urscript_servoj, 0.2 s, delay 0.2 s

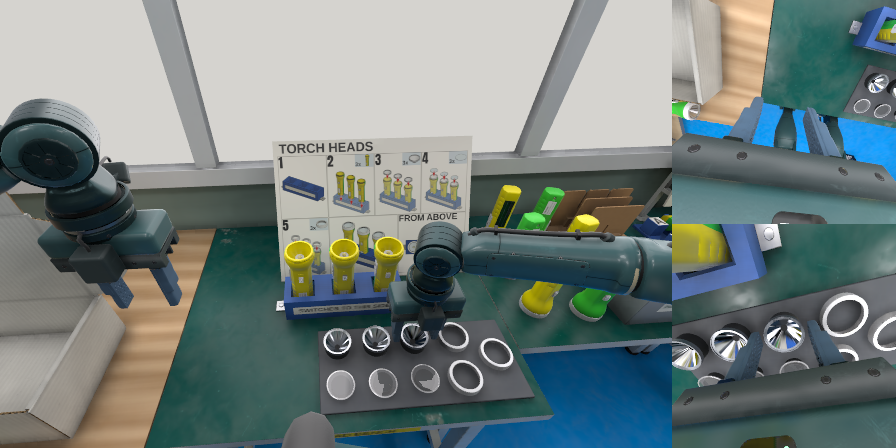R joints 72 44 -94 108 72 -79 66, 410 -169 37, 0 0 -100, 1 -100 0, 58. L joints 96 57 -89 122 96 -94 64, 379 216 221, 0 0 -100, -1 -100 0, 52. Torso joints 412. Base. Head -4 40. Camera 114 -6 549, 76 -5 -64, -7 -100 0
servoj([1.2538, 0.7624, -1.6420, 1.8798, 1.2594, -1.3722, 1.1486]) # right
rq_move(122) # right
servoj([1.6785, 0.9980, -1.5479, 2.1233, 1.6841, -1.6343, 1.1225]) # left
rq_move(135) # left
set_torso([0.412])
set_base([0.000, 0.000, 0.0000])
set_head([-0.0697, 0.6988])

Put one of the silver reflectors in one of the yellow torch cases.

rq_move(145) # right
set_head([-0.0678, 0.6990])
